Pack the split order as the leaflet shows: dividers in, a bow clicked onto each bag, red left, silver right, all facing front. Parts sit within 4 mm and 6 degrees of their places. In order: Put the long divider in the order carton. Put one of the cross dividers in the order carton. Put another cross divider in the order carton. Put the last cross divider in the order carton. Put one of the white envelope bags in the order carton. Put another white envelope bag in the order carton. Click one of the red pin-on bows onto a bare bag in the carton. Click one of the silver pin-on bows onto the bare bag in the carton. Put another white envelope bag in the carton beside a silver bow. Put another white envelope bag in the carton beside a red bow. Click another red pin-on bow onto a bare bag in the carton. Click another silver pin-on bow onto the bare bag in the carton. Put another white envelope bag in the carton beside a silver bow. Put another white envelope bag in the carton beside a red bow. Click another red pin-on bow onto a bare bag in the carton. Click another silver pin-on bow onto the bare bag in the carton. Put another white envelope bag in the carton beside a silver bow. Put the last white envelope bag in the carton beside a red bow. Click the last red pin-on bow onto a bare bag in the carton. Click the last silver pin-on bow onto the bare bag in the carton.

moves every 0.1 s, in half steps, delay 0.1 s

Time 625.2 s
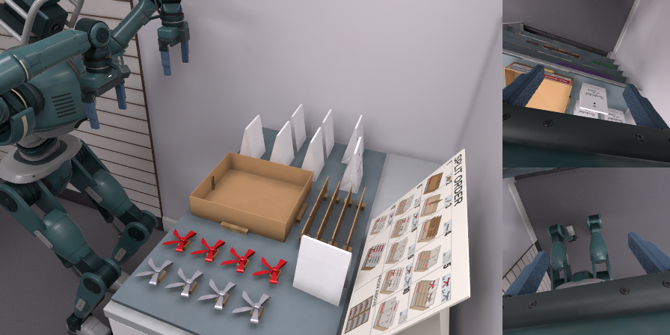C534 R406620487501600500469501405110e364577425 L441609551501600500532500595110e418568622

hold
B501501497
B504503489
B508507478
B512511467
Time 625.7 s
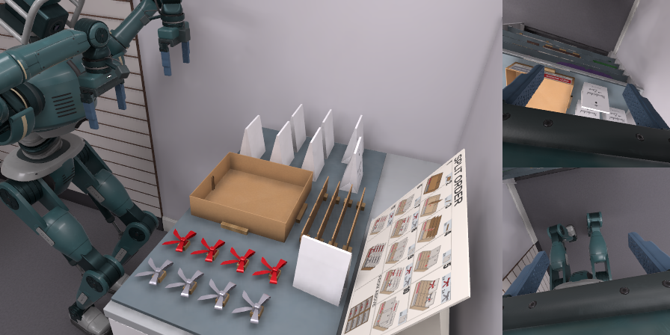C534 R406620486501600500467501406110e363577425 L442609549501600500534500594110e420568621

B516514457
B520517447
B524519439
B526521432
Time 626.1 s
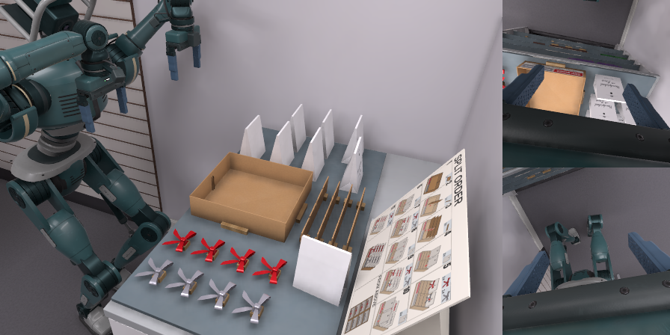C534 R407620481501600500455501411110e357577426 L451609538501600500546500589110e437568614

B528522427
B530523422
B531524419
B531525418
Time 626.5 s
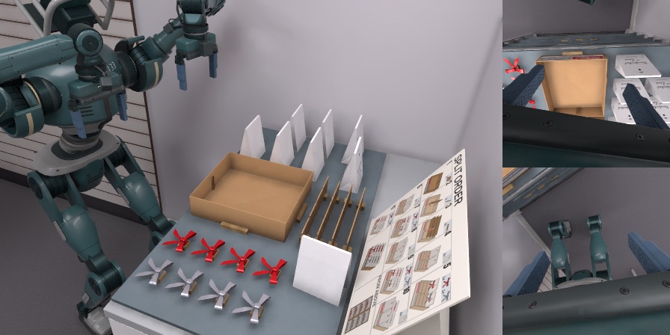C534 R407620471501600500436501423110e347577429 L462609518501600500564500577110e464568595

B531525419
B531524421
B529523424
B527521429
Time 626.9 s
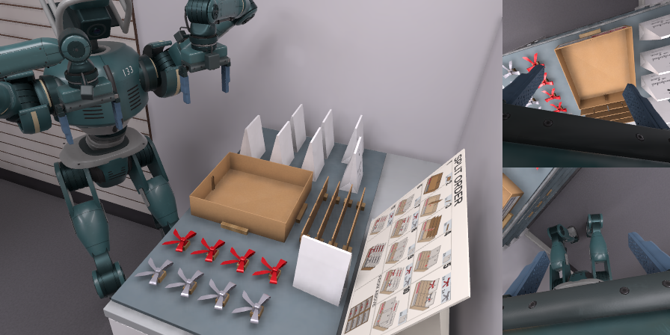C534 R404620461501600500418501442110e333577437 L470609492501600500582500557110e494568562

B524519436
B521517444
B518515452
B514512462
